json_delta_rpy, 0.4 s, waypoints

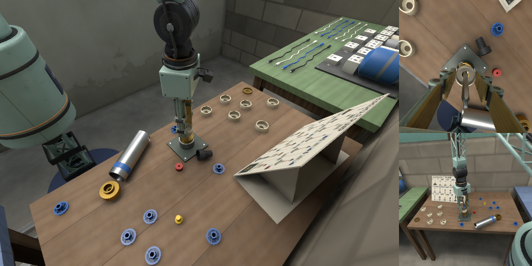R 405 -509 111, -1 1 -100, -81 -59 0, 51. Camera 136 -888 584, 44 50 -74, 75 -67 0

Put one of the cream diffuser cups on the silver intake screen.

{"arm": {"position": {"x": 0.0, "y": -0.2, "z": -25.1}, "rotation": {"roll": -0.6, "pitch": -0.5, "yaw": 0.0}, "grip": 0.24}}
